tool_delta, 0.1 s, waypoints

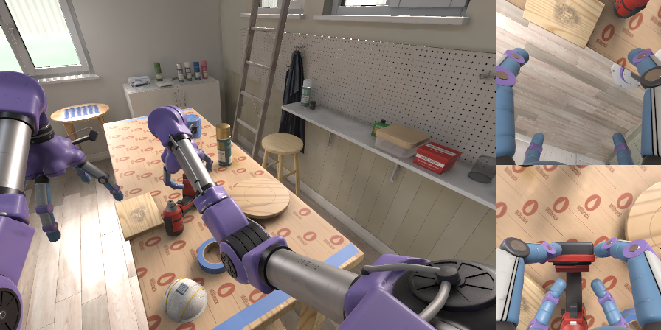R -199 508 698, 7 95 31, 51 23 -83, 75, tips 0 -50 179, 48 -1 179, 0 45 178, -45 0 178. L -452 412 468, 0 100 0, 97 0 24, 195, tips 0 110 179, 110 0 179, 0 -110 179, -110 0 179. Camera 1551, 0 54 84, 100 0 0

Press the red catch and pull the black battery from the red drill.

R482516494498500500499t500503499i500500499m500502500r500500500 L500500500
